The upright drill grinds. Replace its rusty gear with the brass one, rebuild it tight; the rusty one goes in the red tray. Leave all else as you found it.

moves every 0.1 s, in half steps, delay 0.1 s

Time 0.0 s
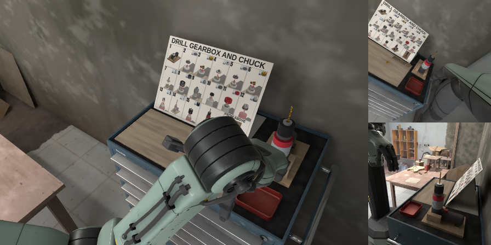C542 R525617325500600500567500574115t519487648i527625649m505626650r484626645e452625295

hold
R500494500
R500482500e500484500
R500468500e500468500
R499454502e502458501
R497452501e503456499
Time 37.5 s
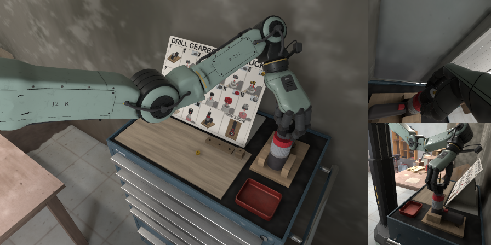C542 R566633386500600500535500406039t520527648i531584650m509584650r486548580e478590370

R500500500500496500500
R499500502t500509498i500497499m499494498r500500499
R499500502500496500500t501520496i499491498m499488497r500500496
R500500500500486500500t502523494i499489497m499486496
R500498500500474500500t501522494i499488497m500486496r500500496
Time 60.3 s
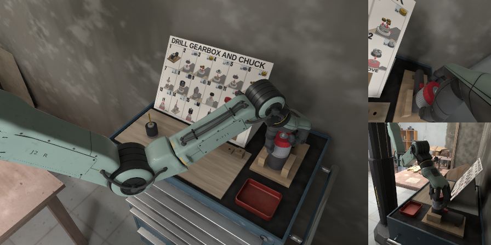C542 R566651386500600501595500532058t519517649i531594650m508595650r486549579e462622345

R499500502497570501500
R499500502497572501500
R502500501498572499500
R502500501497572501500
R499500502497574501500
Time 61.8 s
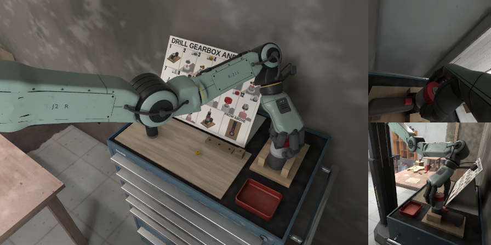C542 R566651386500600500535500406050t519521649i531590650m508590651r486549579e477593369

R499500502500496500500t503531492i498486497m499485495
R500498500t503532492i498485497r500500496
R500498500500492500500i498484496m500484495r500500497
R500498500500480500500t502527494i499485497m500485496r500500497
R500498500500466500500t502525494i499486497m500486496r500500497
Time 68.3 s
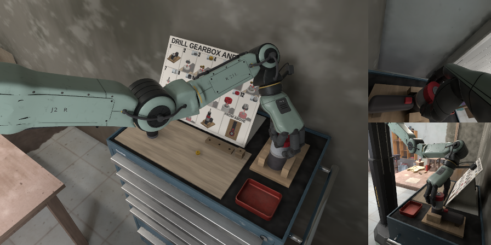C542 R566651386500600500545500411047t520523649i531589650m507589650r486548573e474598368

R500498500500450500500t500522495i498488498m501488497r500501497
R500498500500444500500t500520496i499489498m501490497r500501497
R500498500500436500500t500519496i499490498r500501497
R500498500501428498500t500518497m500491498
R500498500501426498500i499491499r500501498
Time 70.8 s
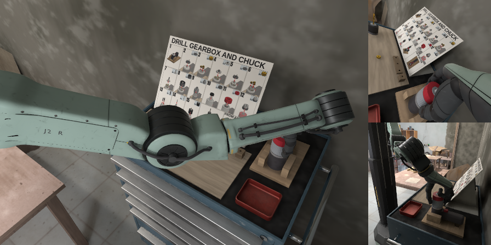C542 R566651386500600500497500600052t520519649i531591650m508591650r486552568e488593340

R500500500500518500500i500503500
R500500500500532500500t500498500i500502500r500499501
R500500500500544500500r500498505
R497500501500550500500t500501500r500499506
R497500501500556500500r500499506
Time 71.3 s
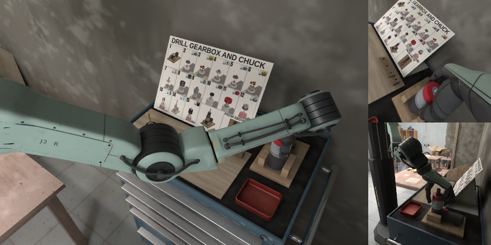C542 R566650386500600500529500596058t520517649i531594650m508594650r486550572e479607339

R499500502498564499500r500499506
R499502502498570499500t500501500r500498505
R499502502500572500500r500499504
R500500500500570500500
R500500500498570499500i500501500
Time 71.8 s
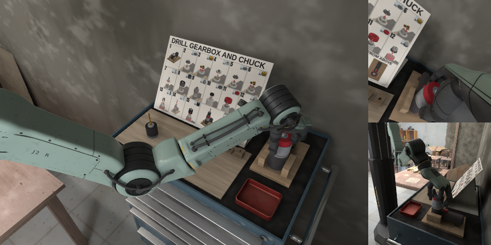C542 R566650386500600501581500558057t520518649i531594650m508594650r486549579e466620342

R499502502498570499500r500500501
R501500503498570499500
R501500503497572501500
R502500501497572501500
R500500500497572501500
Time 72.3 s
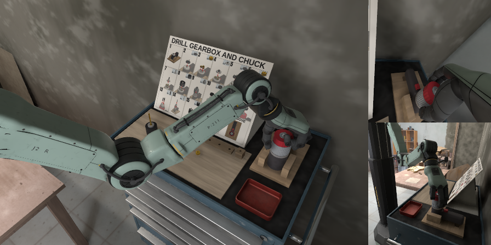C542 R566650386500600501600500493057t520518649i531594650m508594650r486549580e461622350

R499500502497574501500
R501500503497574501500
R501500503497576501500
R499500502497570501500
R500500500497560501500
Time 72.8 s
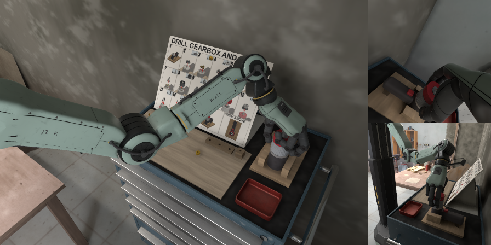C542 R566651386501600501572500430057t520518649i531594650m508594650r486549580e467611362

R500498500497554501500
R499498502499550502500t500503500i500497500m501497500
R500498500499542502500t500505500i500495500m501494500
R500498500499530502500t500505500i500495500
Rt500500499i500495500m500495500
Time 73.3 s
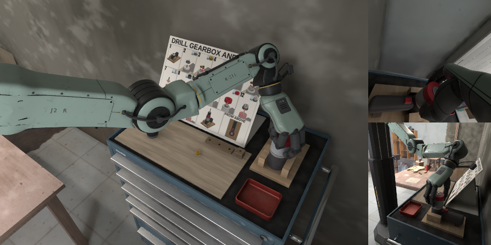C542 R566651386500600500536500407051t519521649i531591650m509591650r486549580e477593369

Rt501510498i499496499m499495498r500500499
R498500499500500500500t502524495i499490498m499489496r500500496
Rt504536491i498485497m499484494
Rt503534491r500500496
R500498500500494500500t503533492i498484497m500484495r500500497
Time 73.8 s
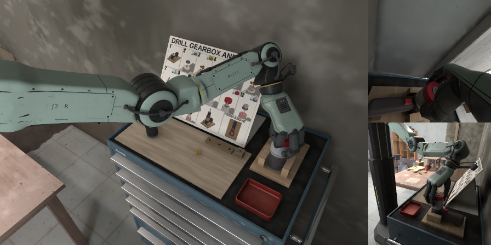C542 R566651386500600500535500406047t520523648i531589650m508589650r487549576e477593369

R500498500500482500500t502530493i498485497r500500497
R500498500500468500500t502528493i499486497m500486496r500500497
R498498499500456500500t501525495i499488498m500487497r500501497
R498498499500448500500t501522495i499489498m500489497r500501497
R500498500500444500500t501520496i499490498m500490497r500501497
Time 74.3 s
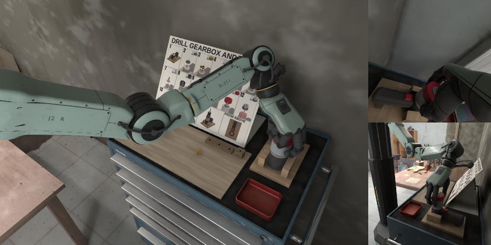C542 R566651386500600500564500423047t520523649i531589650m508589650r486550571e470607364

R500498500500434500500t501519496i499491498r500501497
R500498500501426498500t501518497i499491499
R500498500501426498500r500501498
R500498500500428500500t500519496r500501499
R500500500500428500500t500520496
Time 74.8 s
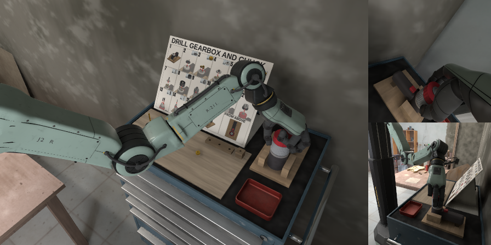C542 R566650386500600499598500479048t520522649i531589650m508589650r486551567e462620353

R500500500503428499500
R500498500502428501500
R500500500502428501500
R500500500502428501500
R500498500502428501500
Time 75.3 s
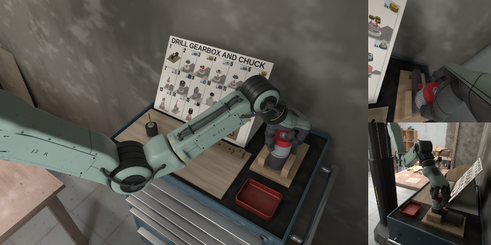C542 R566650386500600499588500547048t520522649i531589650m508589650r486551567e464622344

R500500500502430501500
R500500500502428501500
R500500500501428503500
R500500500501432503500
R499498502501438503500
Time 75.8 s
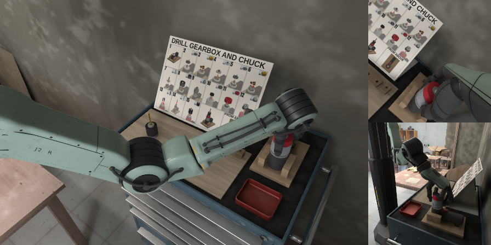C542 R566650386501600500540500592048t520522649i531589650m508589650r486551567e476611339

R499498502501442503500
R499500502502448501500t500511499i499495499m500495499
R499500502500458500500t500501500i500499500m500499500
R497498501499472502500t500499500i500501500m500501500
Ri500501500m500501500
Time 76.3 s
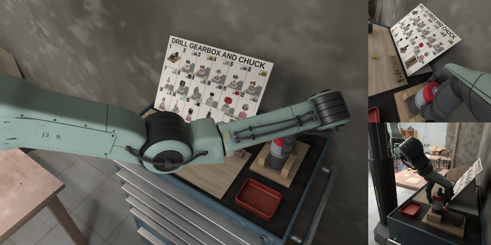C542 R566650386500600500497500600051t520520649i531590650m508590650r486551567e487594340

Ri500501500m500501500
R498500499500502500500t500500499i500502500m500502500
R500500500500508500500t500497500i500504500m500505500
R500500500500520500500
R500500500500534500500m500502500
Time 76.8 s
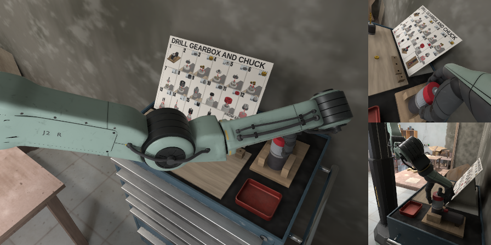C542 R566650386500600500504500600057t520518649i531593650m508594650r486551567e486597339

R498500499500546500500r500498505
R497500501500552500500t500501500r500497508
R499500502500556500500r500497508
R499500502498564499500r500499507
R499502502498570499500t499501500r500500505
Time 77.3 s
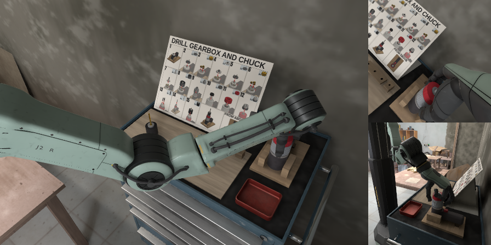C542 R566650386500600500553500585058t520518649i531594650m508595650r487548576e473614340

R499502502500572500500
R500500500500572500500
R500500500498572499500
R499502502498570499500
R499500502498570499500i499500500
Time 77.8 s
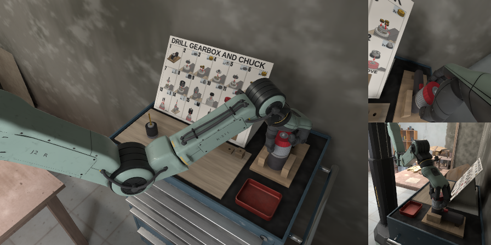C542 R566650386500600501595500531057t519518649i531594650m508595650r486548579e462622345

R500500500497570501500
R502500501497572501500
R501500503496574500500
R499502502496574500500
R499500502497574501500
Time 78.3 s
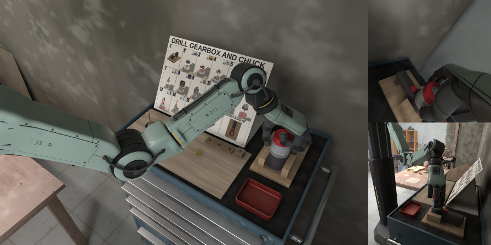C542 R566650386500600501593500463057t519518649i530594650m508595650r486548579e463618355

R499500502497574501500
R500498500497568501500
R500498500497560501500
R500500500499554502500
R500500500499548502500t500503500i500496500m500496500
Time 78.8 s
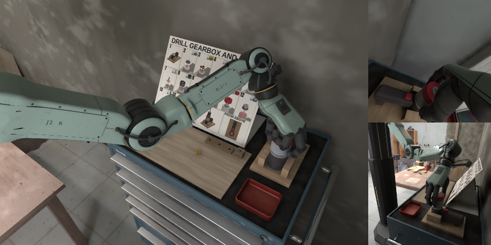C542 R566651386501600500553500416057t519518649i530594650m508595650r486548579e472603366

R500498500499540502500t500505500i500495500m500495500
R499498502499526502500i500495500m500495500
Rt501500500i500499500m500499500
R498498499500500500500t502512498i500494499m500494498r500500499
R498498499500496500500t503526494i499487497m500488496r500500496
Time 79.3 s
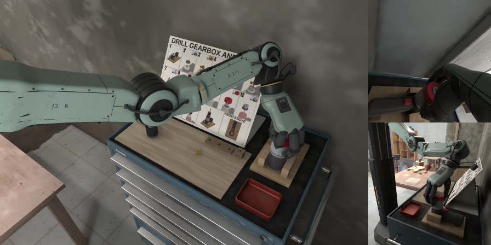C542 R566650386500600500535500406050t519521649i531591650m508590650r486548579e477593369

Rt503536490i498482496m499483494
R500498500500498500500t503533491m499485495r500500496
R500498500500490500500i498482496m499484495r500500497
R500498500500478500500t503531493i498483497m500485496r500500497
R500498500501464498500t502528493i499484497m500486496r500501497
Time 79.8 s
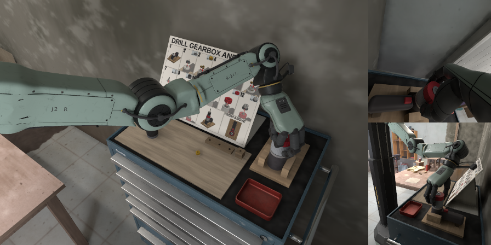C542 R566651386500600500544500410047t520523648i531590650m507589649r487548573e475598368

R500498500501452498500t501526494i499485497m500487497r500501497
R500498500500444500500t501523495i499488498m500489497r500501497
R500498500500438500500t501520496m501490498r500501497
R500498500500430500500t501518497i499489498m501491498
R500498500500426500500t501517497i499490498m500492498r500501498
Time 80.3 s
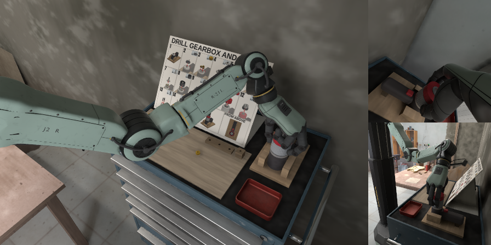C542 R566650386500600500585500448048t519523649i531589650m508589650r486550569e465615359

R500498500501426498500r500502499
R500498500503426499500m500492498
R500498500502428501500t501519497m500491498
R500498500500428500500t501520496i499489498
R499500502500428500500
